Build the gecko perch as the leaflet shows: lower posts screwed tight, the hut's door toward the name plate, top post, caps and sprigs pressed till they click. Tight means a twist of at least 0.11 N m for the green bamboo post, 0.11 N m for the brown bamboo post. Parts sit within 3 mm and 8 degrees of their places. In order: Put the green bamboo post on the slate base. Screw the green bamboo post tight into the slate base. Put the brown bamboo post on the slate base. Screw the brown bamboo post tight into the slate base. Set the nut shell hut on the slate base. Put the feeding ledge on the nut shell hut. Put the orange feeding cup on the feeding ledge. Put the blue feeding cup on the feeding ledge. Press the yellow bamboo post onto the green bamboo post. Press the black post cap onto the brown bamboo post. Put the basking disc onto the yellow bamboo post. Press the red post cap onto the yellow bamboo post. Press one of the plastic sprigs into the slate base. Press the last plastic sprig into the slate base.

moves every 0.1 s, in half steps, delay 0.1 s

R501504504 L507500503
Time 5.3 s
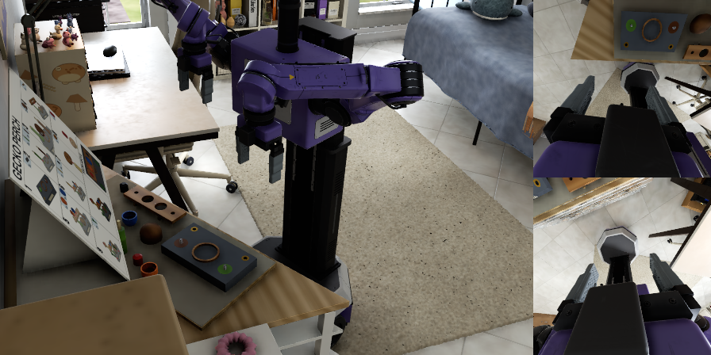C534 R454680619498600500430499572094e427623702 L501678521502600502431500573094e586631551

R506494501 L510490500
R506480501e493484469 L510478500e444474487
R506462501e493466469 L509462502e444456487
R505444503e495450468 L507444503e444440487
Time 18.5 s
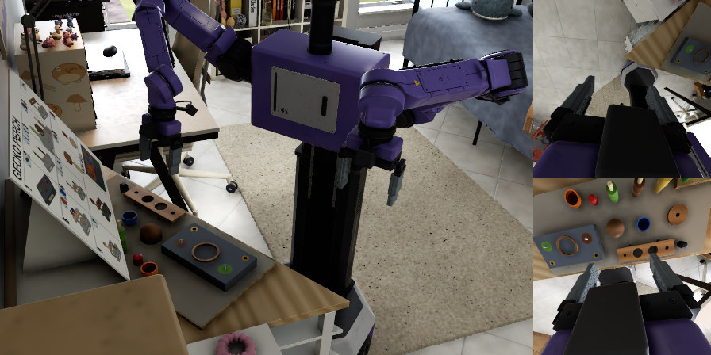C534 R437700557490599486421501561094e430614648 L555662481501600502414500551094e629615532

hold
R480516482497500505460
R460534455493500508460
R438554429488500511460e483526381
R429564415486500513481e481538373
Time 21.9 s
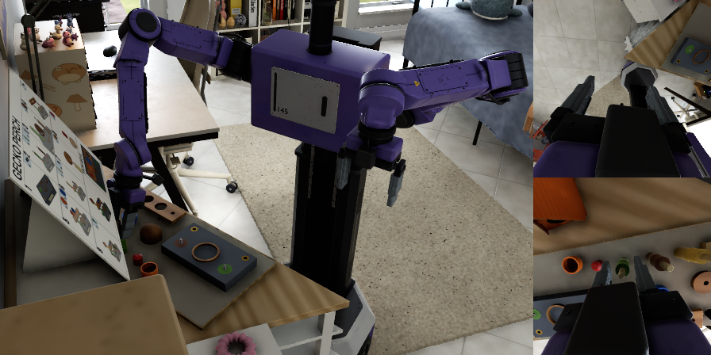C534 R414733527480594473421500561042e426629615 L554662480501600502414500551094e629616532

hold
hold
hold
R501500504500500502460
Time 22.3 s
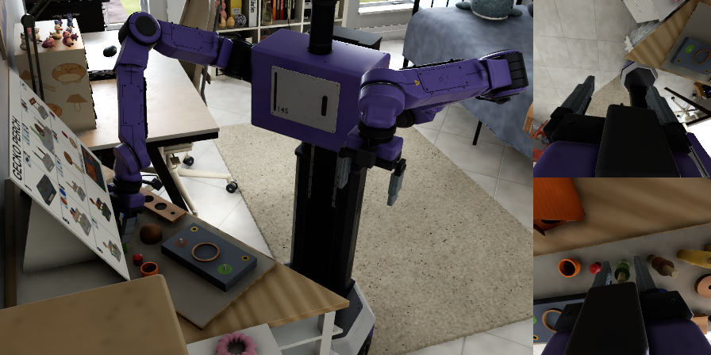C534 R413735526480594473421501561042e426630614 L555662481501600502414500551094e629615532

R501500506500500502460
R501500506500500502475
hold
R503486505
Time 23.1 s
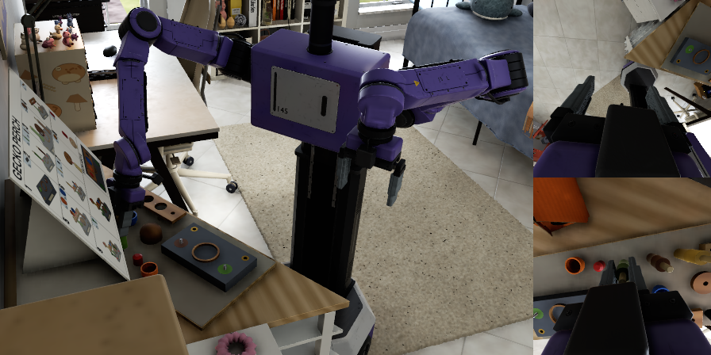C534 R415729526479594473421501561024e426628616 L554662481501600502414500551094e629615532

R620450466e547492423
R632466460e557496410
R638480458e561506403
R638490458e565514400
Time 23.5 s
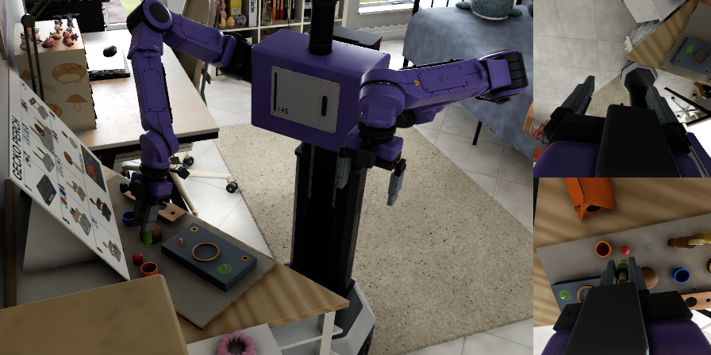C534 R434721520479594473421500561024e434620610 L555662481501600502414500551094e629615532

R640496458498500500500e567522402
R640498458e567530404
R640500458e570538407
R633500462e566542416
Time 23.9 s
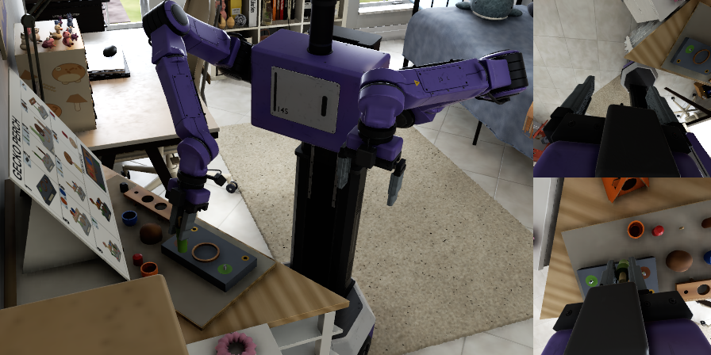C534 R457720512478594473421500562024e447617598 L555662481501600502414500551094e629615532

R622500466e560548426
R600500473
R575504480
R547506488
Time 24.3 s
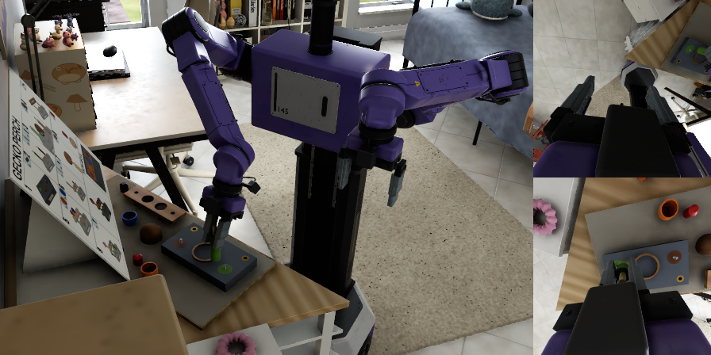C534 R476721506478594473421499562024e459617588 L555662480501600502414500551094e629616532

R526506497
hold
R505500503
hold
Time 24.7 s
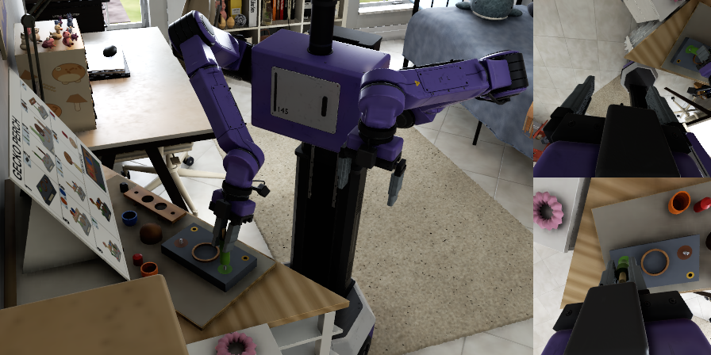C534 R481722505479594473421500561024e463618586 L555662481501600502414500551094e629616532

hold
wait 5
R505506505500500502500
R505514505502500502500
R505522505
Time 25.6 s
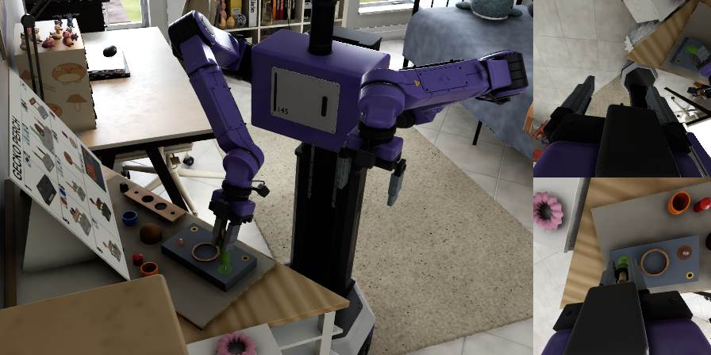C534 R481722505478594473421499561024e463618586 L555662481501600502414500551094e629616532

R505522503
R505522503
R505520503
R505514505
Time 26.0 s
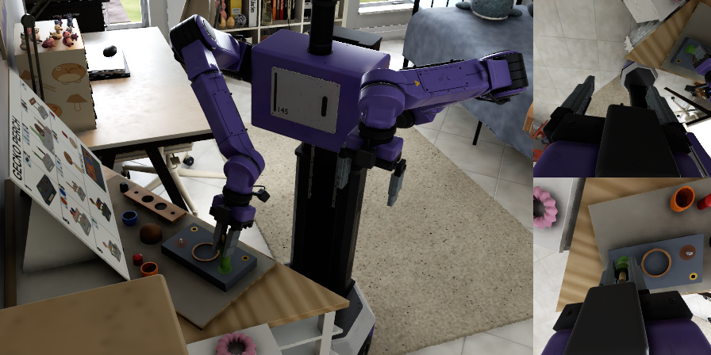C534 R481726505478594474421499561024e465620584 L555662481501600502414500551094e629616532

R505506503
hold
hold
R505500503498500500510
R505500503498500500507
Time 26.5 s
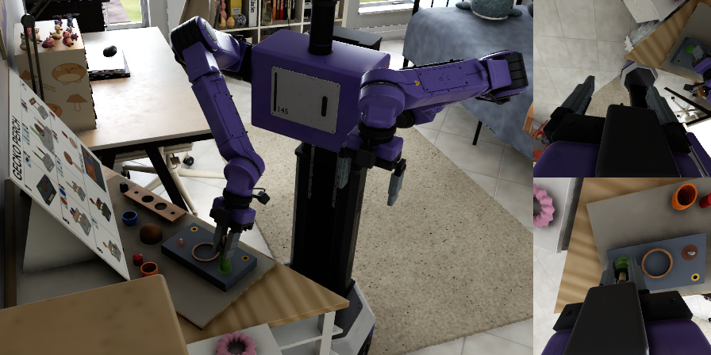C534 R481727505478594474421499562024e465621583 L555662481501600502414500551094e629616532

hold
hold
R505500505509500494500
R508502509523498481500e446580479
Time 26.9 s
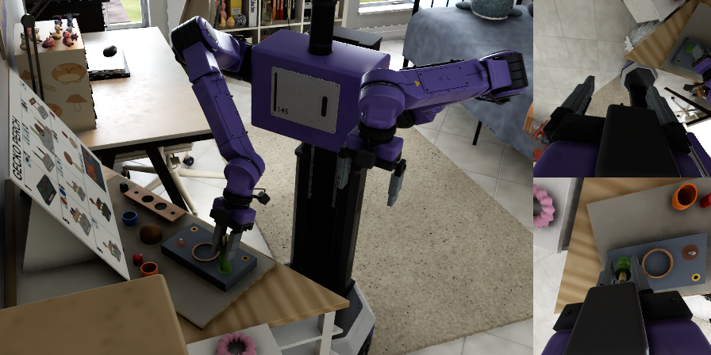C534 R481727505478594474421499562031e465621583 L555662481501600502414500551094e629616532

R511502512537500470500e436600477
R509504514543500462500e443612473
R507504513538476469500e464606473
R506502511525434482500e473596477
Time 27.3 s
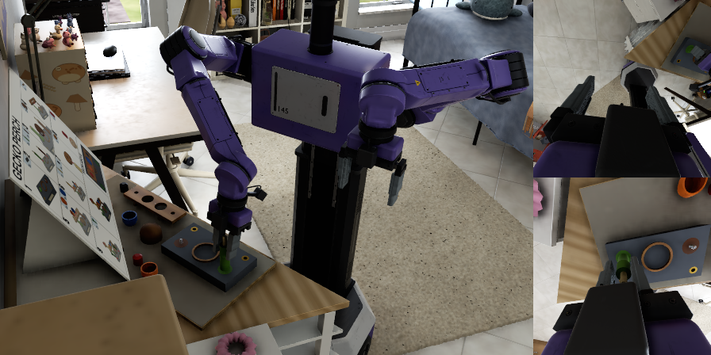C534 R482728506491599490421499561031e457628582 L555662481501600502414500551094e629615532

R506500507511396494500e482584481
R505500505502376500500e486576484
R501500504498370502500
R501500504498368502500e494572483
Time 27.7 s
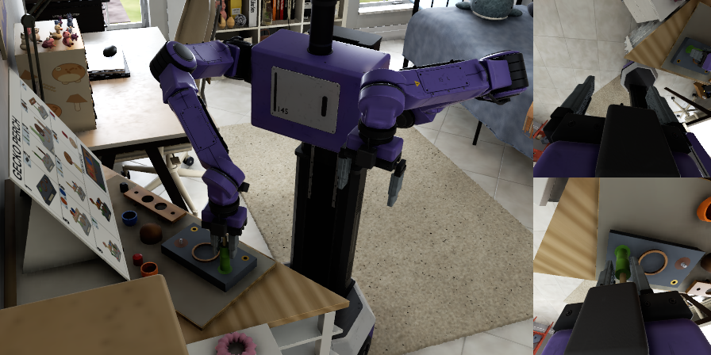C534 R482728507501600500402501518031e451637582 L555662481501600502414500551094e629616532

R501500504498368502500
R503502503500368500500e499572484
R503502503500368500500
R503500503500368500500e505568485
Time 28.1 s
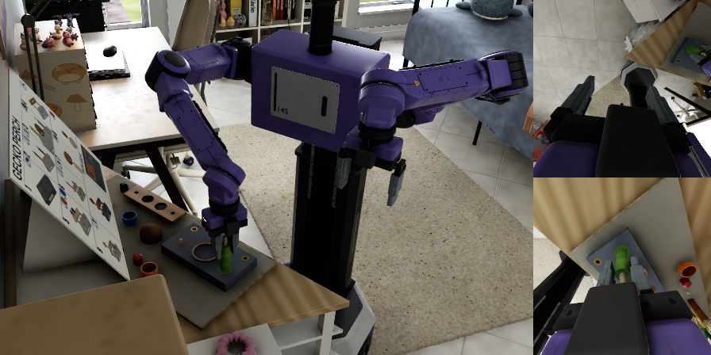C534 R482728507500600500417500444031e447643583 L555662480501600502414500551094e629616532

R501500504498368502500
R501500504498368502500e507566486
R503500503500368500500
R503500503500368500500
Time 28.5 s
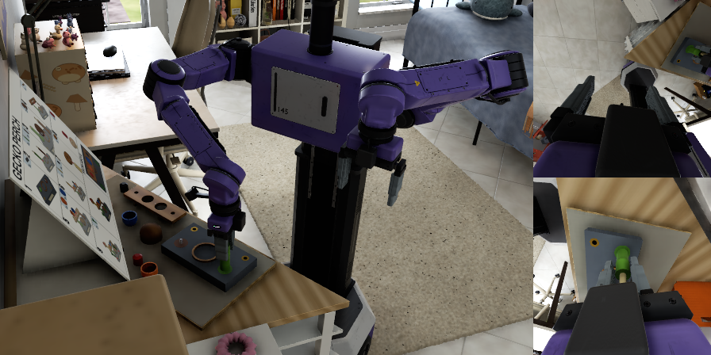C534 R482728507500600500481500402031e445649583 L555662481501600502414500551094e629616532

R501500504500368500500e515556485
R503500503498368500500
R503500503498368500500e517556486
R503500503498368500500
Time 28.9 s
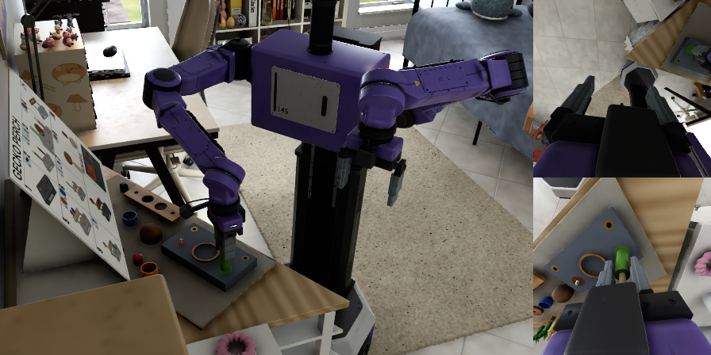C534 R482728507500600500555500416031e443655584 L555662481501600502414500551094e629615532

R500500502500368500500e523554485
R503500503500370500500
R501500504500392502500
R503500503498432500500
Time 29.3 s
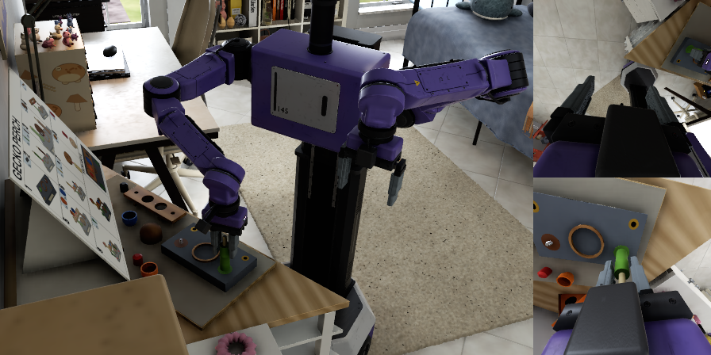C534 R482728507500600500598500479031e442660584 L555662481501600502414500551094e629615532

R503500503498496500482e526522480
R503498503498560500500e526512480
R503498503500608500500
R503498503500630500500
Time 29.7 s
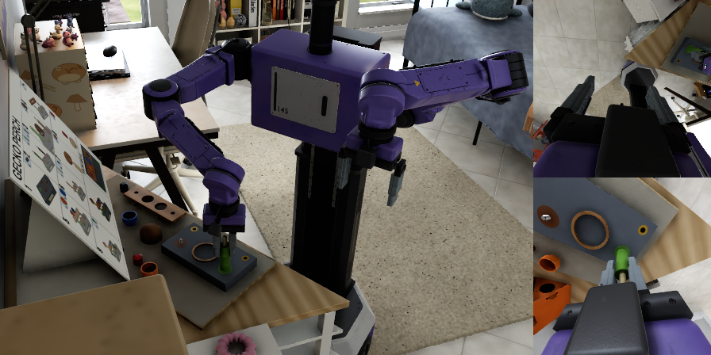C534 R482728507500600500600500495024e442662585 L555662481501600502414500551094e629615532

R503498503500638500500e530484475
R503498503500638502500
R503498503500638502500e533494474
R503498503500638502500
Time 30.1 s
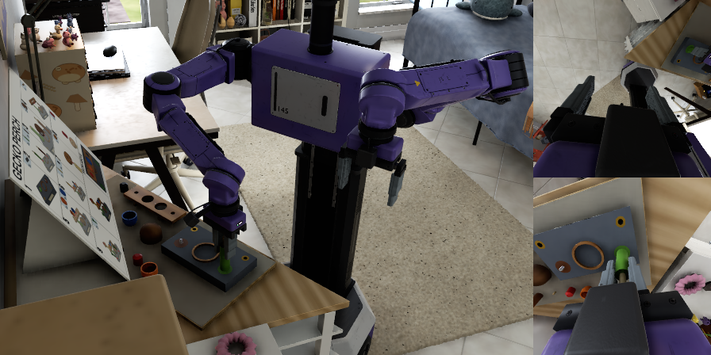C534 R482728507500600500568500426024e443656584 L555662481501600502414500551094e629616532

R503498503500638502500e532496477
R503498503500636502500
R503498503500636502500
R503498503500636502500e538490476
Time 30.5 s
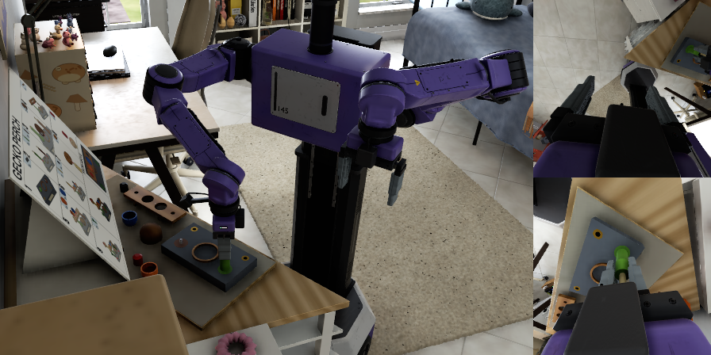C534 R482728507501600500493500400024e444651584 L555662481501600502414500551094e629615532

R503498503500638502500
R503498503500638502500e536498478
R503498503500638500500
R503498505500638500500e536502476
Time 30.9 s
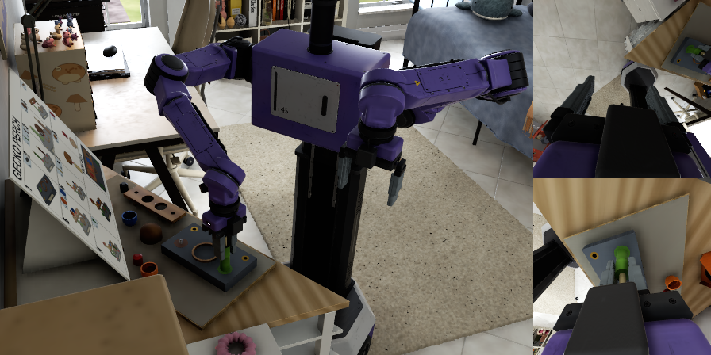C534 R482728507500600500423500436024e447644583 L555662481501600502414500551094e629615532

R503498505500638500500
R503498505500636500500
R503498505500636500500e539506473
R503498503500638500500
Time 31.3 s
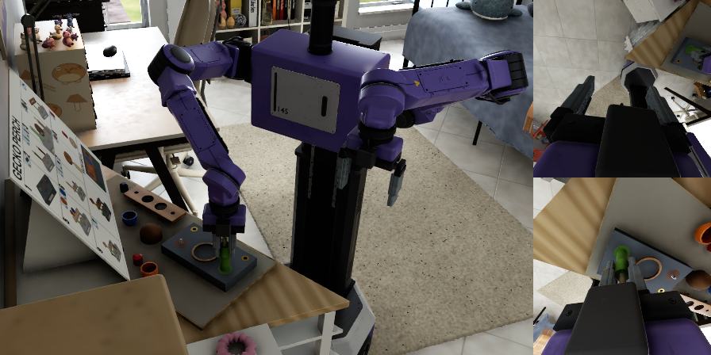C534 R482728507500600500401500512024e451637582 L555662480501600502414500551094e629615532

R503498503500638500500
R503498503500638500500e542510475
R505498503500638500500
R505498503500638500500e540516475
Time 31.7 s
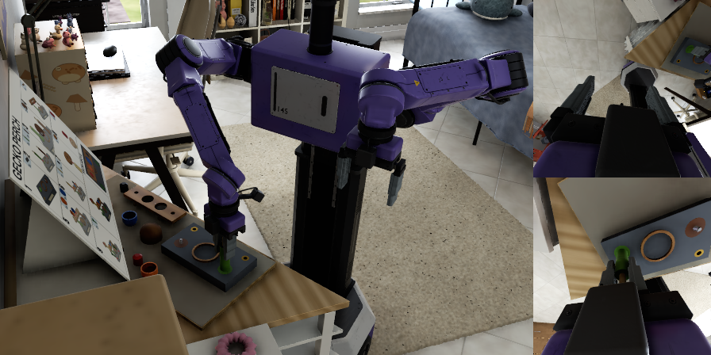C534 R482728507500600500440500580024e457631581 L555662481501600502414500551094e629615532

R505496503500614500500
R505496503500570502500
hold
hold
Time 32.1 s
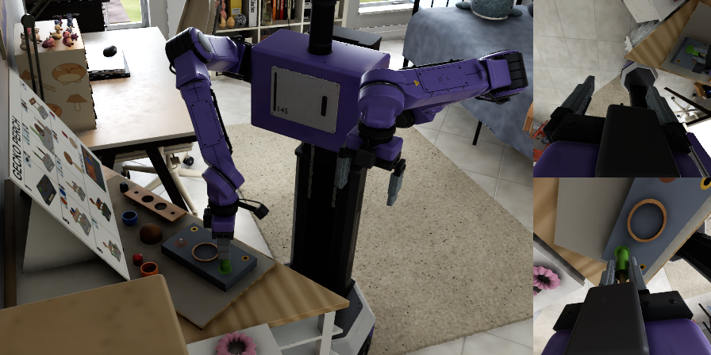C534 R482728507501600500505500600024e463626581 L554662481501600502414500551094e629615532

hold
hold
R505496505500454500510
R505496505500408500507e470568482
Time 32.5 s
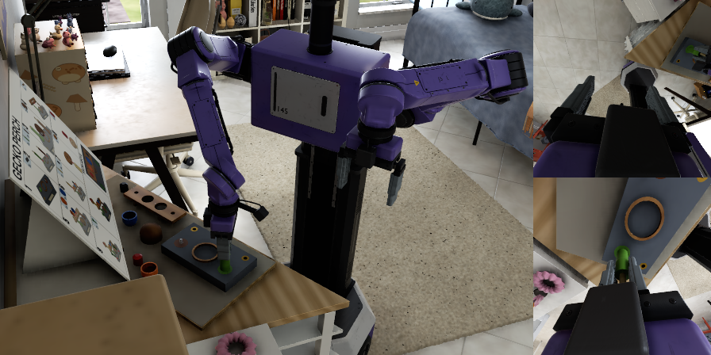C534 R482728507500600500508500600024e463626581 L554662481501600502414500551094e629615532

R503500505500372500500
R499502504500364500500
R497502505498362500500e468578484
R499502506498362500500
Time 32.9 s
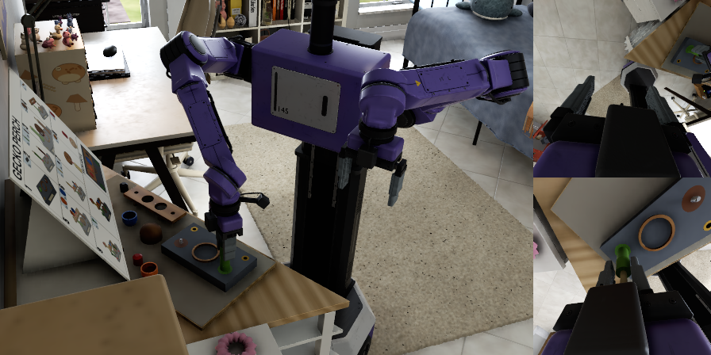C534 R483728507500600500450500587031e458630581 L555662481501600502414500551094e629615532

R501502506498362502500e474582485
R503500503500362502500
R503500503500362502500
R501500504500362500500e492574483
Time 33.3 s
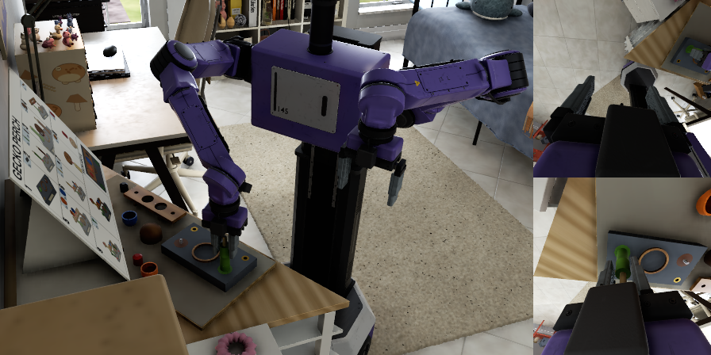C534 R482728507500600500403500523031e451637582 L555662481501600502414500551094e629616532

R501502504500362500500
R503502505500362500500e497576484
R503500503500362500500
R503500503498362500500e503568485
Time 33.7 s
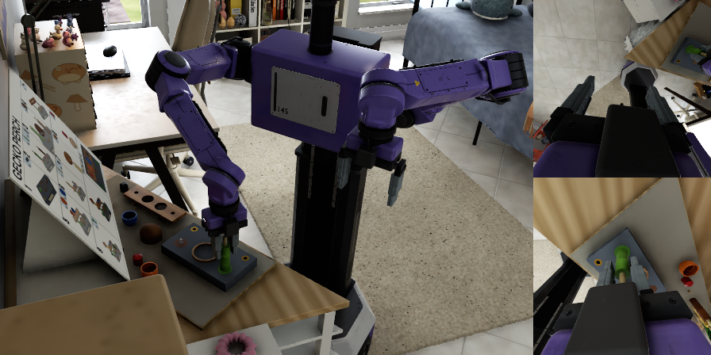C534 R482728507500600500416500445031e447643583 L555662481501600502414500551094e629615532

R501500504498362500500
R501500504498362500500e507566486
R503500503500362502500
R503500503500364502500e515564485
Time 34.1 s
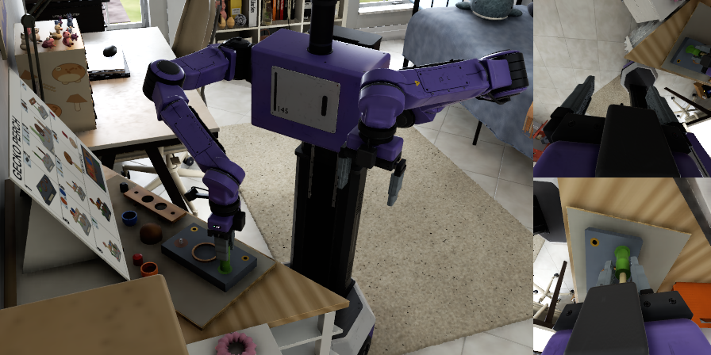C534 R482728507500600500482500402031e444649583 L555662481501600502414500551094e629615532

R503500503498362502500
R503500503498362500500e516558486
R503500503500362500500
R503500503500362500500
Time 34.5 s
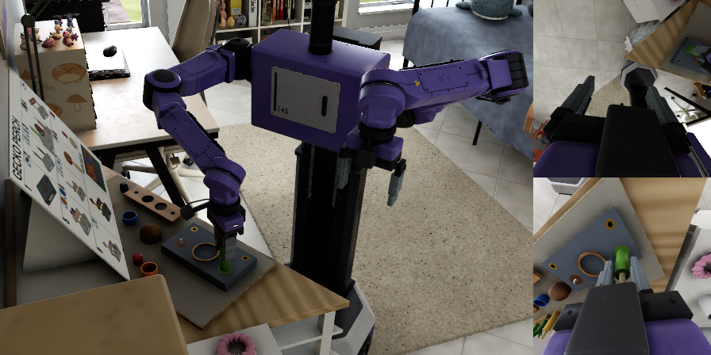C534 R482728507500600500559500419031e443656584 L555662481501600502414500551094e629615532

R500498502500362500500e523550485
R501500504498370500500
R501500504500408500500
R503502503500458500481
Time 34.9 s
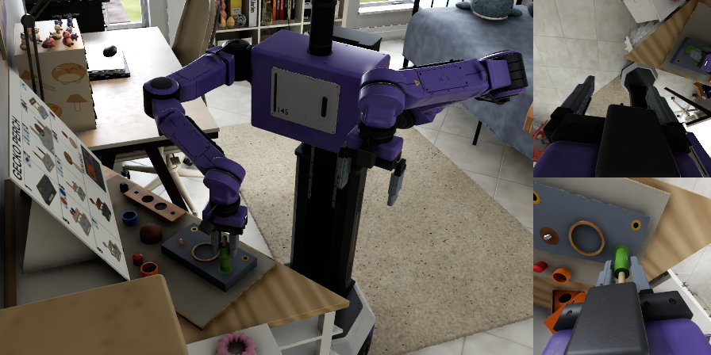C534 R482728507500600500599500487031e442661584 L555662481501600502414500551094e629616532

R502498502500530500500e528512480
R505498503498586500500
R505498503498622500500e528496478
R505498503500634500500 Le449494472
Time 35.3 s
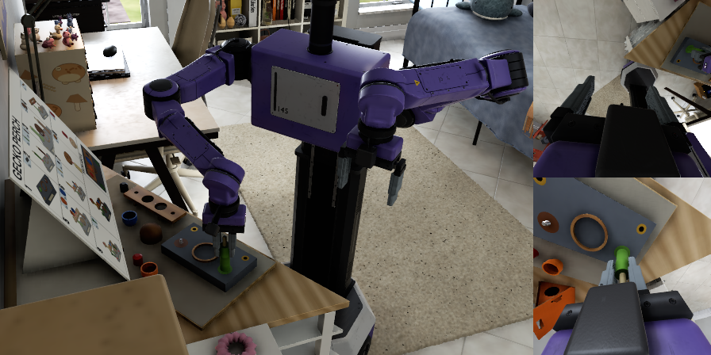C534 R482728507500600500599500487024e442661585 L555662481501600502414500551094e629615532

R503498503500638500500
R503498503500638500500
R503498503500638502500
R503498503500638502500e534486476
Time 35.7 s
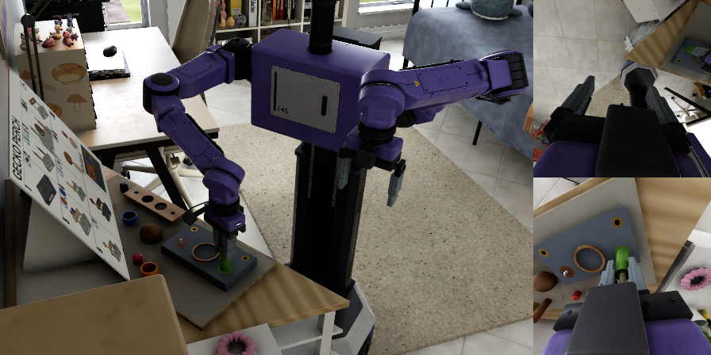C534 R482728507501600500560500420024e443657584 L555662481501600502414500551094e629615532

R503498503500638502500
R503498503500638502500e534496476
R503498503500638502500
R503498503500638502500e534494478
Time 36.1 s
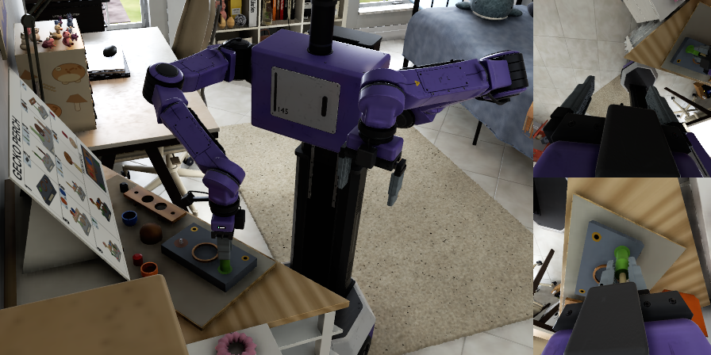C534 R482728507500600500483500401024e444650583 L555662481501600502414500551094e629616532

R503498503500636502500
R503498505500636500500e536496476
R503498505500636500500
R503498505500638500500e536502476
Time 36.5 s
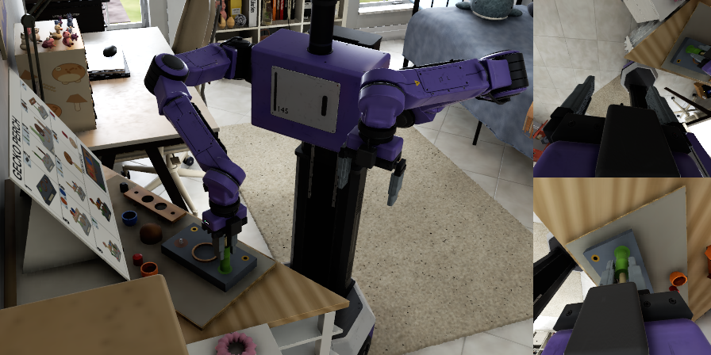C534 R482728507500600500417500444024e447643583 L555662481501600502414500551094e629615532

R503498505500638500500
R503498505500638500500
R503498505500638500500e540504475
R503498505500638500500
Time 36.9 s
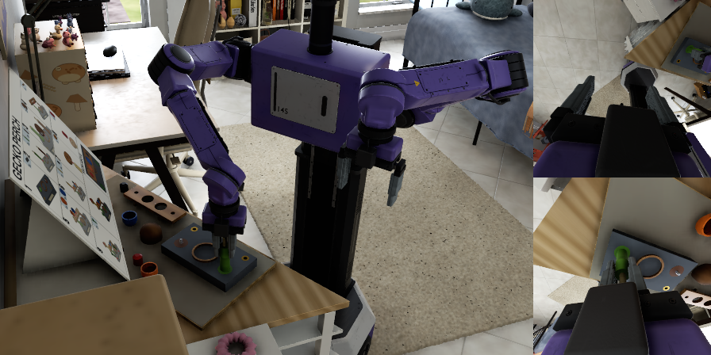C534 R482728507500600500402500522024e451637582 L555662481501600502414500551094e629615532

R505498505500638500500
R505498505500638500500e542512475
R505498505500638500500
R505498505500630500500
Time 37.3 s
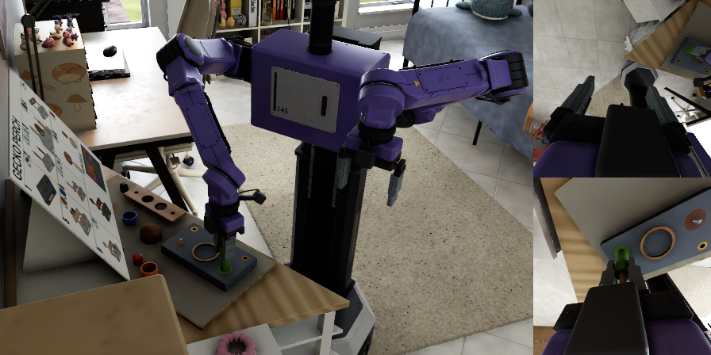C534 R482728507500600500449500586024e457630581 L554662481501600502414500551094e629615532

R505496505500592500500
R505496503500548500500
hold
hold
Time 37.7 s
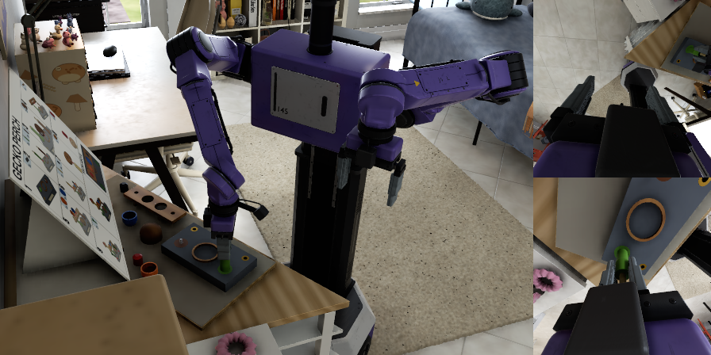C534 R482728507500600500506500600024e463626581 L555662480501600502414500551094e629616532

hold
R505496503500454500510e480560482
R505496505500410500507
R503500505500372502500e460580484
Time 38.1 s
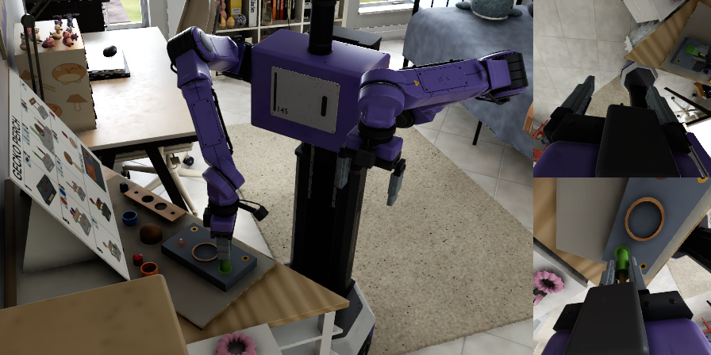C534 R482728507500600500504500600033e463626581 L555662481501600502414500551094e629616532

R499502506500364502500
R499502504500362500500
R499502504500362500500e475576487
R503502503500362500500
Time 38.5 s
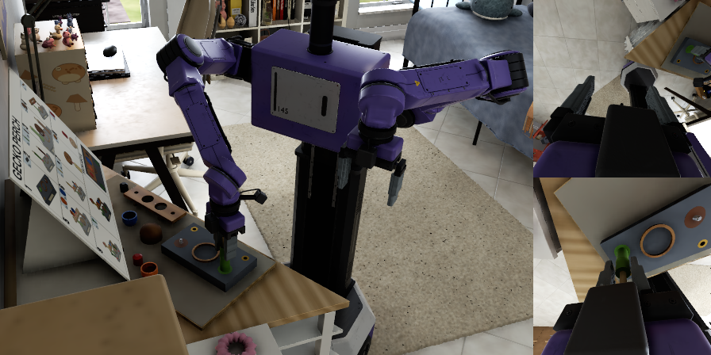C534 R482728507500600500434500575031e456632581 L555662481501600502414500551094e629616532

R503502505500362500500e481582486
R503500503500362500500
R501500504500362500500
R501500504498362500500e495572485
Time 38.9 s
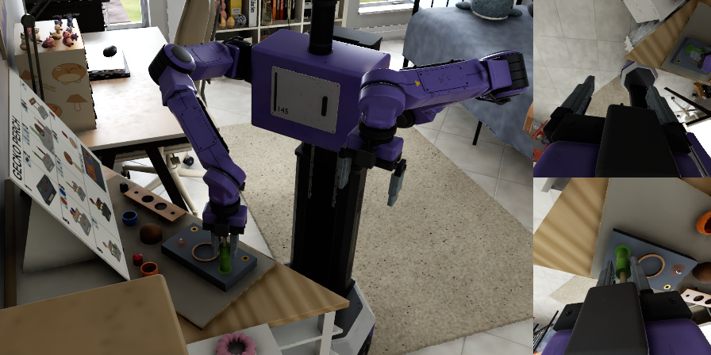C534 R483728507500600500400500503031e450639582 L555662481501600502414500551094e629616532

R503500503498362500500
R503502505500362500500e501572485
R503500505500362502500
R503500503500362500500e509564486
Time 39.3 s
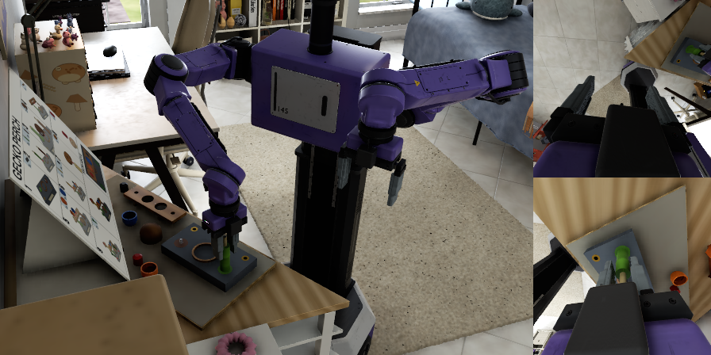C534 R482728507500600500429500429031e446645583 L555662481501600502414500551094e629615532

R503500503498362500500
R503500503498362500500e511562485
R501500504498362500500
R503500503500362500500e515560485
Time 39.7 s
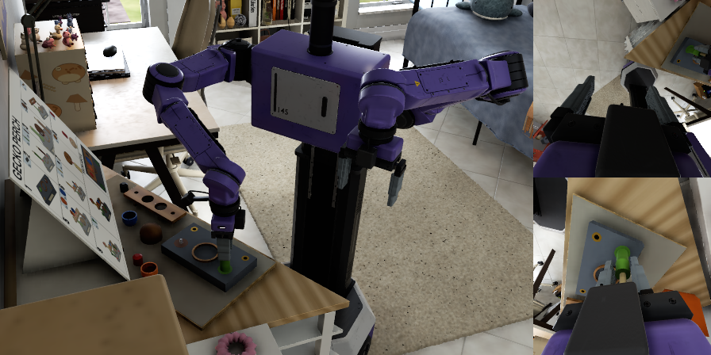C534 R483728507500600500502500400031e444651584 L555662480501600502414500551094e629616532

R503500503500362500500
R503500503500362502500e523558483
R501500504498362500500
R501500504498362500500e521552485
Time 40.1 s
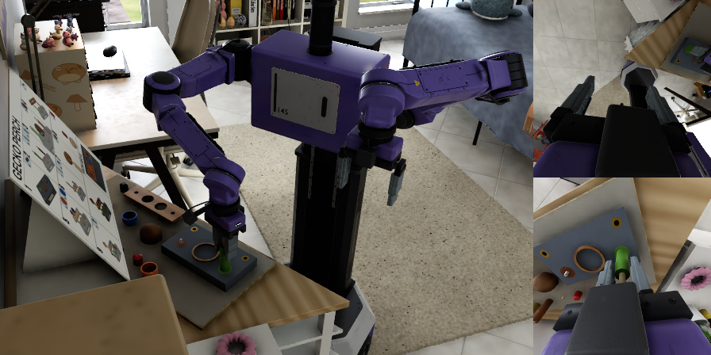C534 R483728507500600500574500433031e443657584 L555662481501600502414500551094e629616532

R501502504498370500500
R502500502500408500500
R502498502500458500482
R505498503500530500500e528516480
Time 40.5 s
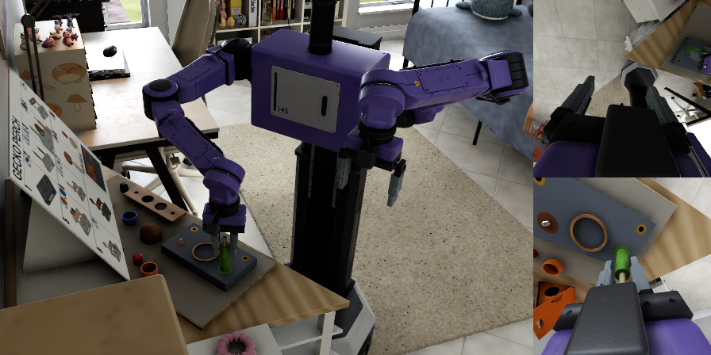C534 R482728507500600500600500501031e442662585 L555662481501600502414500551094e629616532

R505500503498586500500
R505500503498622500500
R503500503500634500500e528490478
R503500503500638500500
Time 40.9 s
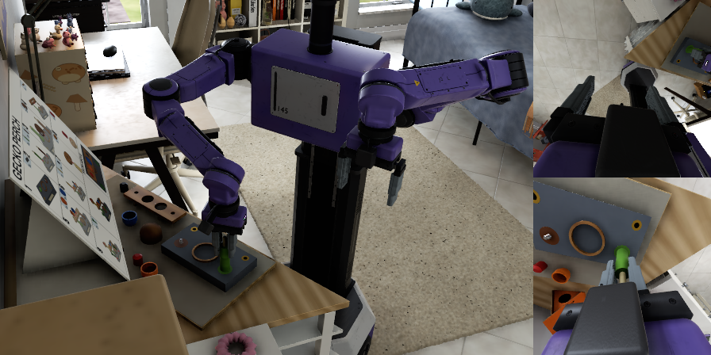C534 R482728507500600500595500469024e442660585 L555662481501600502414500551094e629615532

R503500503500638500500e530490477
R503500503500638502500e532492477
R503500503500638502500
R503500503500638500500
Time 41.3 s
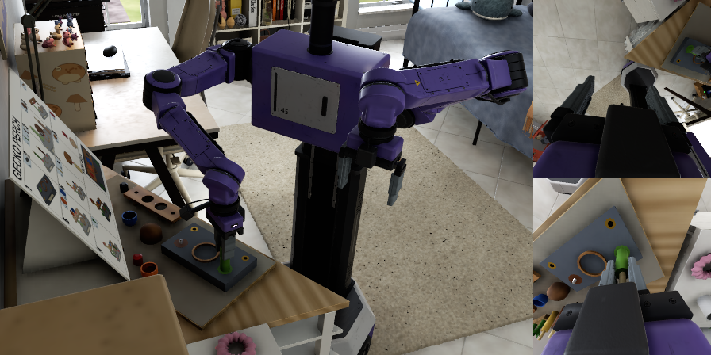C534 R482728507500600500543500410024e443655584 L555662481501600502414500551094e629616532

R503500503500638500500e534488476
R503500503500636500500e534494476
R503500503500638500500
R503500503500638500500e536496476
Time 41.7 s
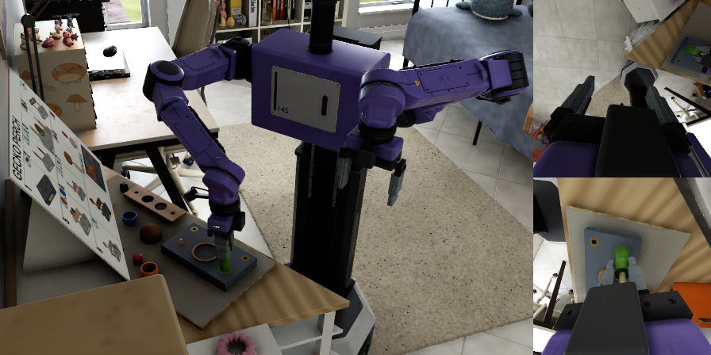C534 R482728507500600500464500407024e445648583 L555662481501600502414500551094e629615532

R503500503500638500500
R503498503502638500500e536502476
R503498503500638500500
R503498503500638500500e538502476
